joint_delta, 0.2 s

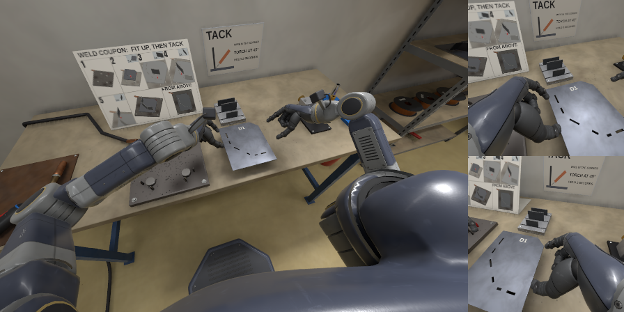R joints 86 55 -65 107 82 -76 23, 453 -291 97, 3 57 -82, 100 -5 0, 39, tips 19 13 124, 22 100 126, 6 34 76, -9 33 67, -20 34 60. L joints 22 66 -76 111 35 -74 92, 467 -76 106, 4 -57 -82, -100 -1 -4, 30, tips 19 -13 124, 21 -81 125, 5 -34 76, -9 -33 67, -20 -34 61. Torso joints 522. Base. Camera 103 -22 510, 56 -17 -81, -29 -96 0

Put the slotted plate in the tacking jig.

R500500500500500500500499t500499500i500500500m500500500r500500500l501500500 L515504482501516510519499t500500500m500500501r501500500l500500500 B500500500
